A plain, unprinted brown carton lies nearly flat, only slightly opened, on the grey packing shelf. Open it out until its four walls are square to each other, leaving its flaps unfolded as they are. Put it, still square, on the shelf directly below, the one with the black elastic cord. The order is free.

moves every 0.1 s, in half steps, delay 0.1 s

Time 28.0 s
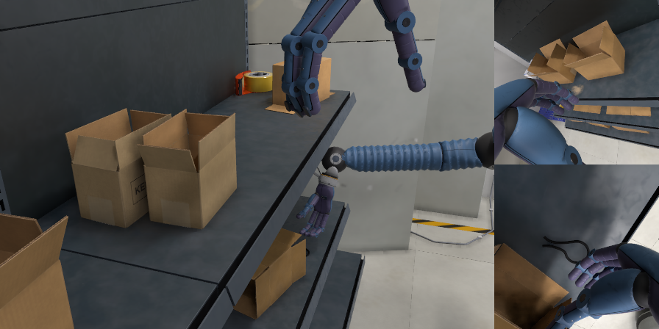C524 R545695576439538430525593528068t515500643i523583642m506583642r489584638e692638583 L528533360500600500592500540116t515527639i523389642m506389642r489389637e620567318

hold
hold
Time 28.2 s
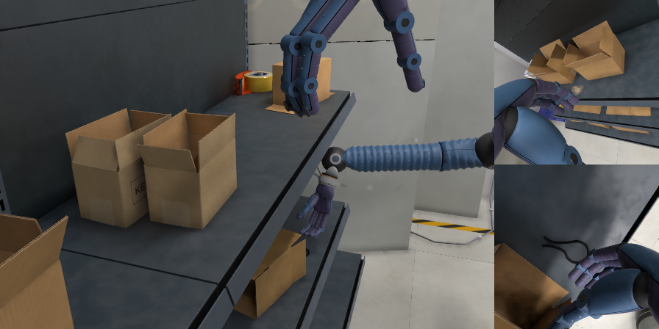C524 R545695576439538430525593528068t515500643i523583642m506583642r489584638e692638583 L528533361500600500592500540116t515527639i523389642m506389642r489389637e620567318

R502496499
hold
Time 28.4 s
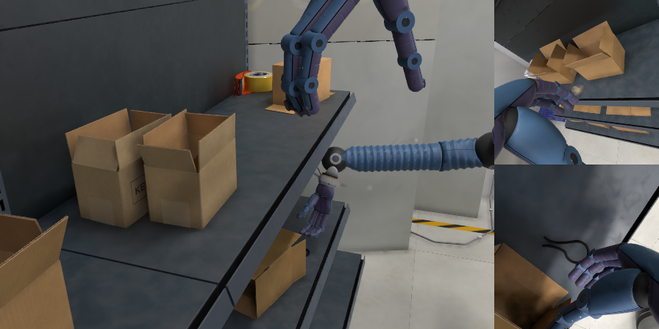C524 R545695576439538430525593528068t515500643i523583642m506583642r489584638e692638583 L528533360500600500592500540116t515527639i523389642m506389642r489389637e620567318

hold
hold
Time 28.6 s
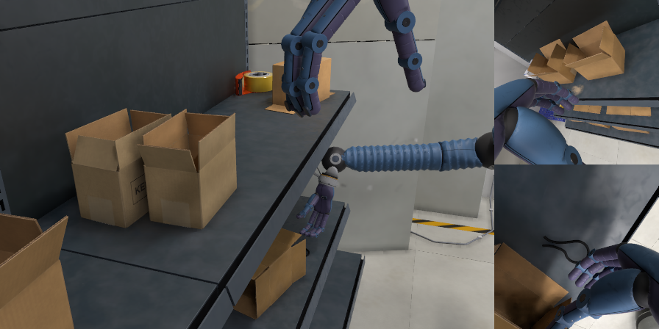C524 R545695576440538430525593528068t515500643i523583642m506583642r489584638e692638583 L528533360500600500592500540116t515527639i523389642m506389642r489389637e620567318

hold
hold
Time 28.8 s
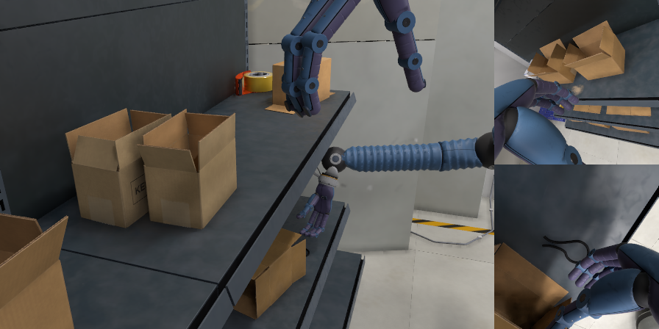C524 R545695576440538430525593528068t515500643i523583642m506583642r489584638e692638583 L528533360500600500592500540116t515527639i523389642m506389642r489389637e620567318

done
